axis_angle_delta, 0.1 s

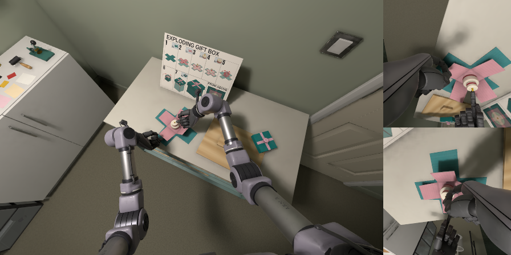R 554 18 108, 6 97 -23, -2 -23 -97, 0, tips 32 78 95, 26 106 123, 5 40 64, -11 37 59, -27 37 55. L 502 94 74, 33 -91 -24, 32 -13 94, 0, tips 33 -78 94, 26 -111 121, 5 -40 64, -11 -37 59, -27 -36 54. Base. Head -10 68. Camera 216 -10 804, 37 -7 -93, -17 -98 0

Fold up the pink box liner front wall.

right position: -0.1 0.0 -0.2; rotation: -0.30 0.90 -0.31 0.1; thumb: 0.0 0.0 0.1; index: 0.0 0.3 -0.1; middle: 0.0 0.0 0.0; ring: 0.0 0.0 0.0; little: 0.0 0.0 0.0
left position: 1.1 -1.3 0.2; thumb: 0.1 0.0 0.0; index: 0.0 0.0 0.0; middle: 0.0 0.0 0.0; ring: 0.0 0.0 0.0; little: 0.0 0.0 0.0
base: 0.0 0.0 0.0
